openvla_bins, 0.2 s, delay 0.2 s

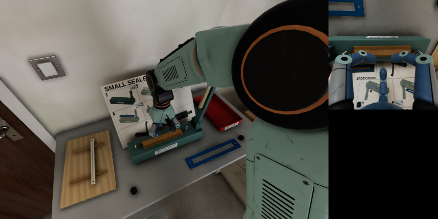R -8 87 627, 1 71 71, -99 -8 8, 36, tips 0 -26 133, 23 13 133, -22 13 133. Base. Camera 635, 0 -71 -71

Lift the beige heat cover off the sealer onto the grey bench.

127 142 143 128 128 128 65 128 128 128 128 128 128 128 128 128 128 128 128
